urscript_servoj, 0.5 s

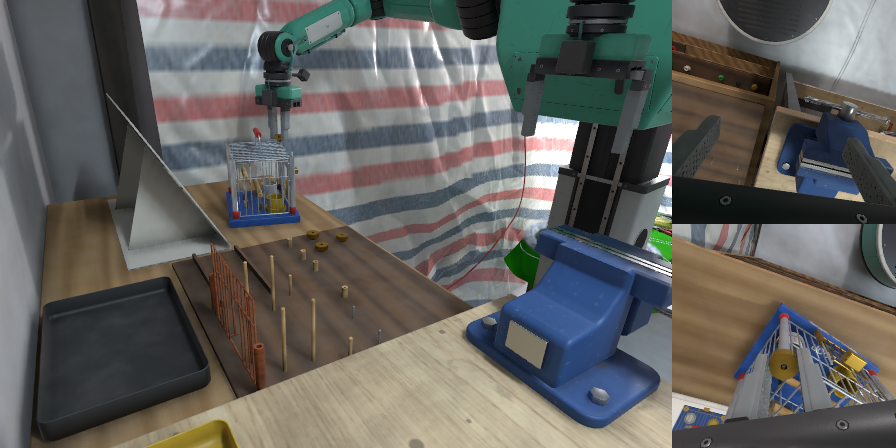R joints 56 102 -77 111 -91 69 168, 369 -604 167, 0 0 -100, -39 92 0, 23. L joints 86 34 -81 142 -87 97 -73, 323 100 283, 0 0 -100, 0 100 0, 110. Torso joints 750. Base. Camera 911 373 387, -55 -74 -39, -81 59 2
servoj([0.9818, 1.7729, -1.3358, 1.9407, -1.5954, 1.2068, 2.9235]) # right
rq_move(201) # right
servoj([1.4935, 0.5945, -1.4164, 2.4729, -1.5237, 1.6905, -1.2655]) # left
rq_move(0) # left
set_torso([0.750])
set_base([0.000, 0.000, 0.0000])

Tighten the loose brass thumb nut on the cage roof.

servoj([1.0505, 1.7667, -1.3973, 1.9383, -1.6059, 1.2188, 2.6089]) # right
rq_move(166) # right
servoj([1.4894, 0.5946, -1.4208, 2.4735, -1.5311, 1.6890, -1.2655]) # left
set_torso([0.752])
set_base([0.000, 0.000, -0.0003])
